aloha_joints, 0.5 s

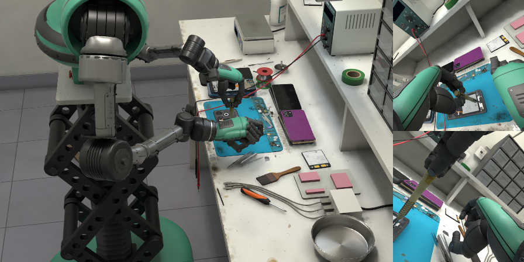R joints -7 32 -49 108 112 50 -86, 399 -94 815, 62 1 -79, 79 2 62, 16, tips 17 25 106, 17 68 107, 6 44 74, -10 41 66, -21 39 60. L joints 7 9 -53 119 -28 -99 60, 348 5 893, 4 3 -100, -96 -26 -5, 5, tips 14 -38 124, 24 -57 125, 6 -58 125, -10 -43 56, -22 -42 51. Torso joints 340. Base. Camera 75 -1509 1888, 9 81 -58, 99 -12 -1
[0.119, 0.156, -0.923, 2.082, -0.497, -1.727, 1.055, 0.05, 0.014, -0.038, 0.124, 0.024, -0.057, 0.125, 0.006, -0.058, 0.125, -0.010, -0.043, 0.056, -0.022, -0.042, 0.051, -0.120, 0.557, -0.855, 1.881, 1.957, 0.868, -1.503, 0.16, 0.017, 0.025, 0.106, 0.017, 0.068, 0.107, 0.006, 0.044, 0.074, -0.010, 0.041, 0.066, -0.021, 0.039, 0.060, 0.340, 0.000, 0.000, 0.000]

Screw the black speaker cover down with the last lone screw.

[0.120, 0.156, -0.923, 2.081, -0.496, -1.727, 1.055, 0.00, 0.015, -0.047, 0.121, 0.022, -0.051, 0.123, 0.005, -0.054, 0.123, -0.010, -0.043, 0.056, -0.021, -0.041, 0.051, -0.120, 0.557, -0.855, 1.880, 1.957, 0.868, -1.503, 0.16, 0.017, 0.025, 0.107, 0.017, 0.068, 0.108, 0.006, 0.044, 0.074, -0.010, 0.041, 0.066, -0.021, 0.039, 0.060, 0.340, 0.000, 0.000, 0.000]
